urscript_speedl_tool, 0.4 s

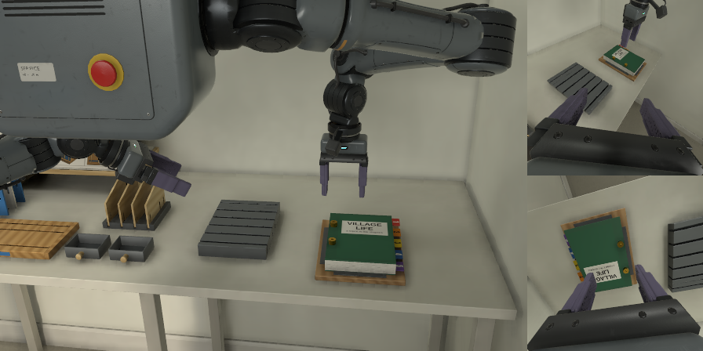R 156 510 1057, 1 100 1, -98 1 20, 70. L -189 435 981, 78 56 26, 32 0 -95, 94. Base. Camera 673, -2 41 91, 100 4 0

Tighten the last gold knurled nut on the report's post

speedl(in_tool([0.045, -0.021, -0.056, 0.00, 0.01, -0.28]), a=5) # right
rq_move(0) # right
speedl(in_tool([0.000, 0.000, 0.000, 0.00, 0.00, 0.00]), a=5) # left
rq_move(0) # left
set_base([0.000, 0.000, 0.000])
